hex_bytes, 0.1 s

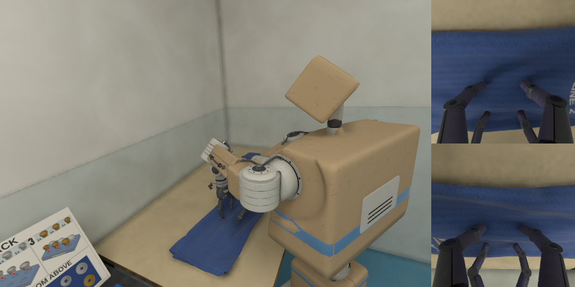R 68 665 884, -36 90 25, -56 0 -83, 60, tips 0 -39 146, 0 38 146. L -1 664 933, 9 99 -5, 56 0 83, 60, tips 0 39 146, 0 -38 147. Base. Camera 692, -3 31 95, 100 9 0

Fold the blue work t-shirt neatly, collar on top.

8137FF8258008008008528008008008008008007FF7F882B800800800852800800800800800800800800800
